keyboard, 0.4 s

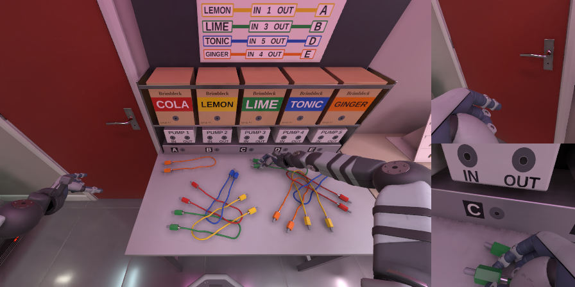R 214 625 470, -69 72 -10, 14 26 96, 5, tips 11 27 104, 16 51 105, 5 37 58, -9 34 52. L -406 456 273, 37 77 53, 82 0 -58, 61, tips 13 11 103, 13 -89 104, 5 -37 63, -9 -34 56. Base. Head 0 45. Camera 648, 0 71 71, 100 0 0

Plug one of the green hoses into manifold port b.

R> d1 r65 k1 e1 j3 x5 thumb 0 2 0 index 1 -1 0 middle 0 0 -2 ring 0 1 -3
